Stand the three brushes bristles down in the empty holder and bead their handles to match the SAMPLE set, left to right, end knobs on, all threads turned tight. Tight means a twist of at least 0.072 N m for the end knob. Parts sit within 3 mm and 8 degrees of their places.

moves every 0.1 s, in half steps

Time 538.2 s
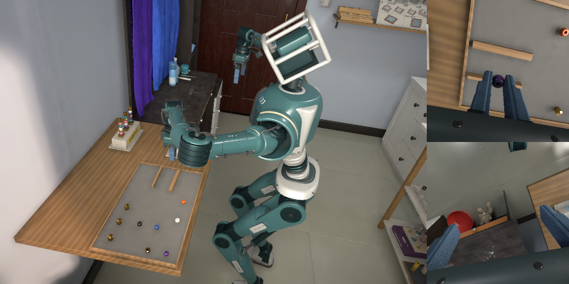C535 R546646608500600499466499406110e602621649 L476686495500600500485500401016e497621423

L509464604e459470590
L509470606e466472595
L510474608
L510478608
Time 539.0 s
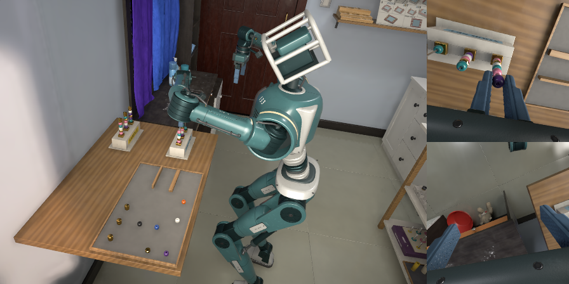C535 R546646608500600499466499406110e602621649 L480676542500600499485500401016e486613468

L509502606e511508603
L508504596
L506504580
L503502558
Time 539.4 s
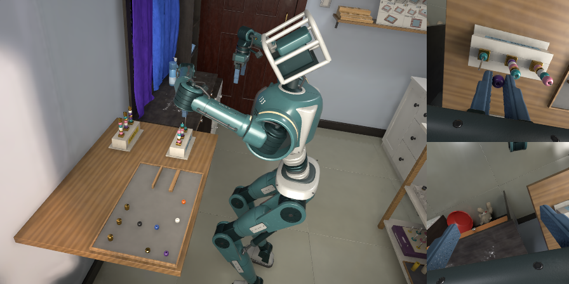C535 R546646608500600499466499406110e602621649 L482676563500600500485500401016e489616488

L501502538
L501500520
hold
hold
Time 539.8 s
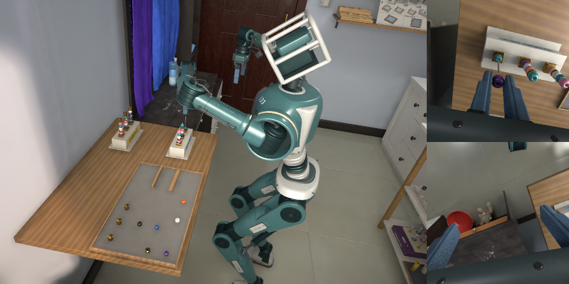C535 R546646608500600499466499406110e602621649 L483677568500600500485500401016e491617494

hold
L498512498
L500524498
L500526500
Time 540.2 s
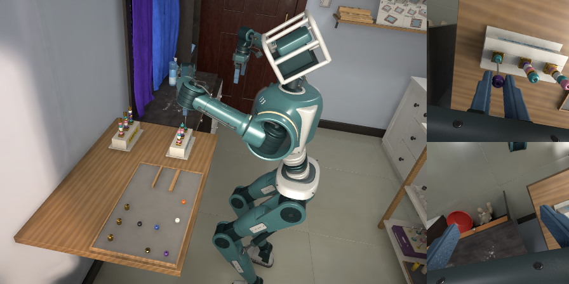C535 R546646608500600499466499406110e602621649 L483679568500600500485500401016e491618493

L500522500
L500526500
L500536500e498512502
L500548500e499516504
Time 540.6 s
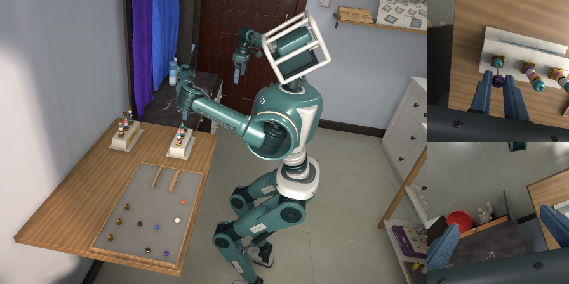C535 R546646608500600499466499406110e602621649 L483685568500600500485500401016e490621494

L500554500
L500548500
L500534500
L500516500
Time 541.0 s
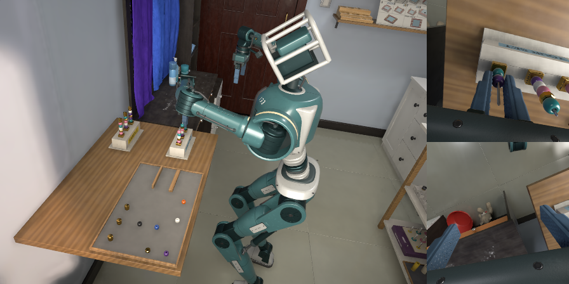C535 R546646608500600499466499406110e602621649 L483695568500600500485500401016e490626495

hold
L500500500
hold
L500500500500500500512
hold
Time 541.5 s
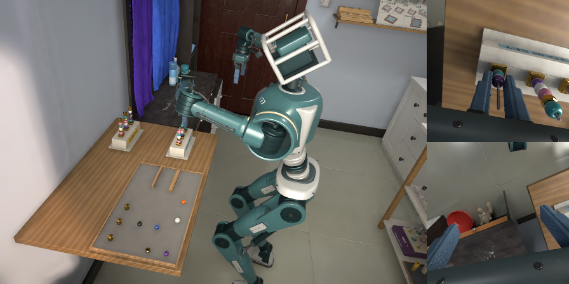C535 R546646608500600499466499406110e602621649 L483696568500600500485500401021e490626495

hold
hold
hold
hold
L514476496
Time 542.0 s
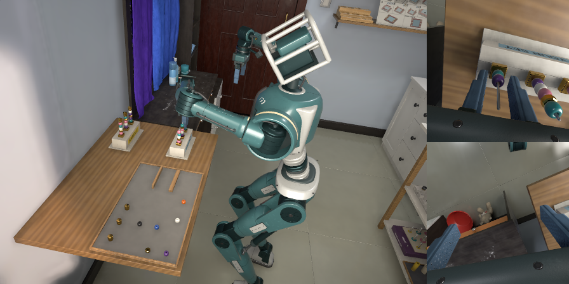C535 R546646608500600499466499406110e602621649 L483695568500600500485500401028e490626495

L529450490
L537438471
L536440449e494450448
L521456423
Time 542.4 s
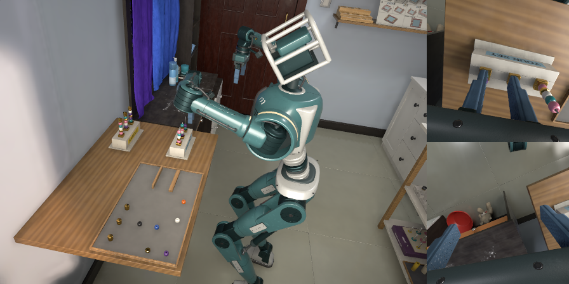C535 R546646608500600499466499406110e602621649 L490683560499600501484500401028e489617488

L502472403
L489492395
L485504393e491496396
L485512393e499498395
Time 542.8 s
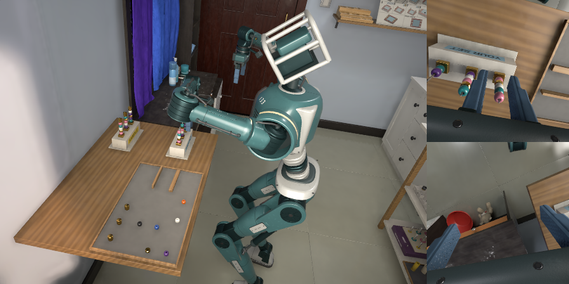C535 R546646608500600499466499406110e602621649 L488681537500600501485501401028e486614466

L483516393
L483518395
L481518396
L481518396
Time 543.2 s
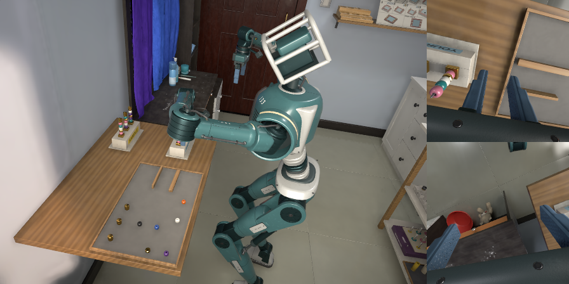C535 R546646608500600499466499406110e602621649 L485685514500600501485501401028e489617443

L483518397e534516401
L483518397e541516406
L483516397e547522409
L483516397e554526413
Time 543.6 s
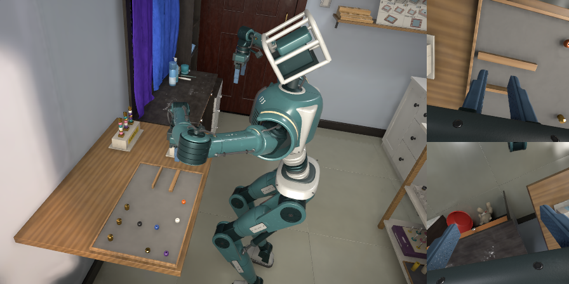C535 R546646608500600499466499406110e602621649 L481689492500600501485500401028e498621422

L481516396e558528420
L481516396
L483516397
L483518397
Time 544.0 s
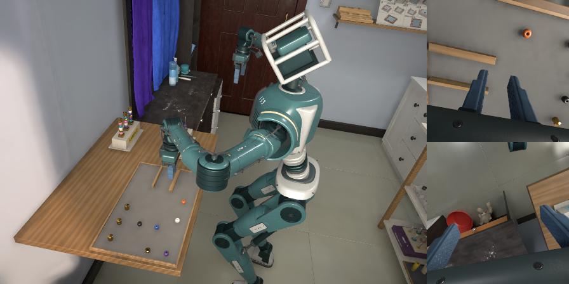C535 R546646608500600499466499406110e602621649 L477693469500600500485500401028e512628405

L481518398
L481516398
L481516398
L483516397
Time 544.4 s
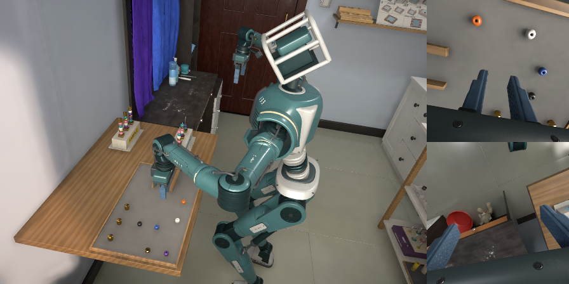C535 R546646608500600499466499406110e602621649 L473696446500600500485500401028e526635395

L481518398500500500500
L481518398
L481520398
L481524400e529516492
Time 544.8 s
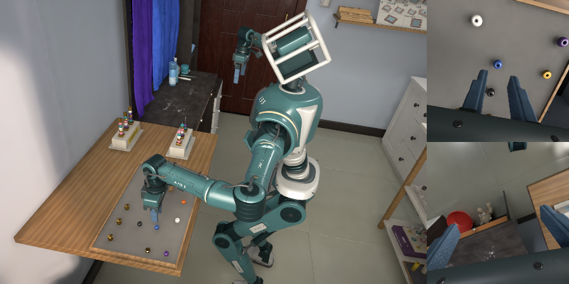C535 R546646608500600499466499406110e602621649 L470701423500600500485500401028e536639391

L482530404e522516495
L485530415
L487528431
L492524451
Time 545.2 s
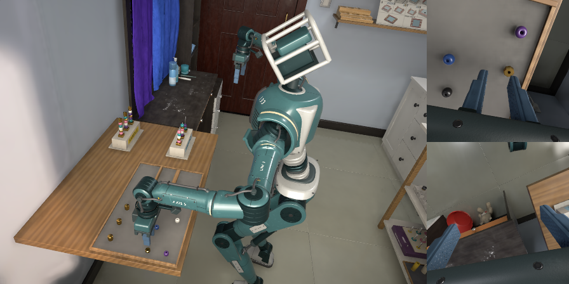C535 R546646608500600499466499406110e602621649 L467707406500600500485500401028e539641390

L494516468
L498508484
hold
hold
hold
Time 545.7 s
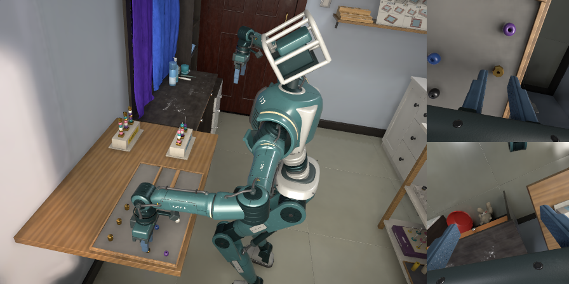C535 R546646608500600499466499406110e602621649 L466708403500600500485500401028e539641390

L500516500
L500532500500498500500
L500532498
L500524500
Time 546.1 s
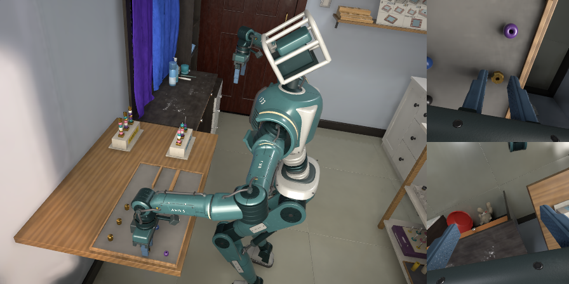C535 R546646608500600499466499406110e602621649 L466714403500600500485500401028e538640391

L500514500
L500504500
hold
L500500500500500500484
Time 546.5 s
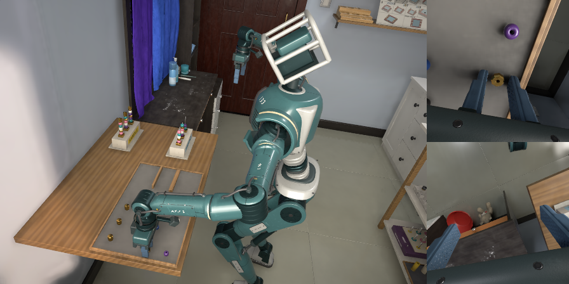C535 R546646608500600499466499406110e602621649 L466715403500600500485500401028e538640391

L500500500
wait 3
L500500500500500500495
hold
hold
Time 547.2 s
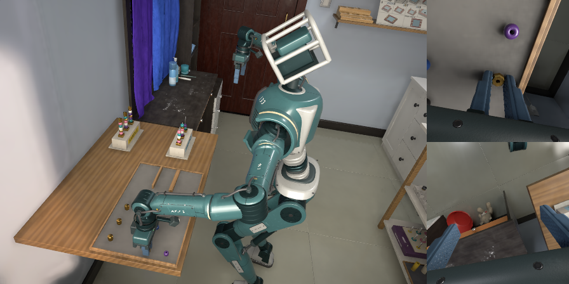C535 R546646608500600499466499406110e602621649 L466715403500600500485500401017e538640391

L501474510
L503450526
L505448558
L509460588
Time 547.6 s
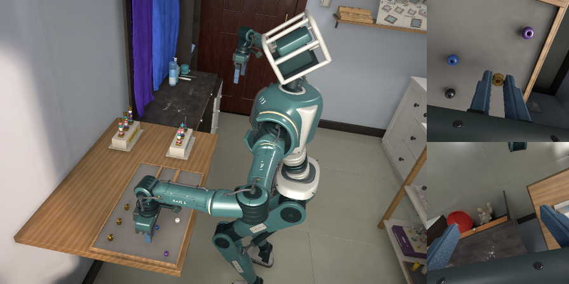C535 R546646608500600499466499406110e602621649 L467706412500600500486500401017e539640390

L511468603
L511470605
L511470603
L511470603
